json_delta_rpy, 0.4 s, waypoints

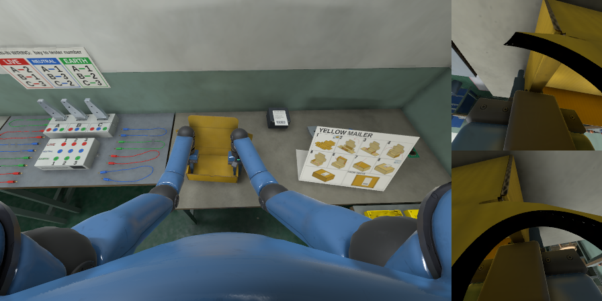R 473 -71 24, -35 1 -94, -8 -100 2, 14. L 491 174 26, -35 6 -94, -10 -99 -3, 14. Base. Camera 98 0 867, 52 -2 -86, -3 -100 0

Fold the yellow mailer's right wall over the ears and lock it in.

{"right": {"position": {"x": 3.4, "y": -91.0, "z": -0.3}, "rotation": {"roll": -1.2, "pitch": 0.0, "yaw": 2.9}, "grip": 0.10}, "left": {"position": {"x": -9.6, "y": -89.1, "z": -0.9}, "rotation": {"roll": 1.1, "pitch": -0.5, "yaw": 2.7}, "grip": 0.10}, "base": {"forward": 0.0, "left": -0.3, "turn_left": 0.0}}
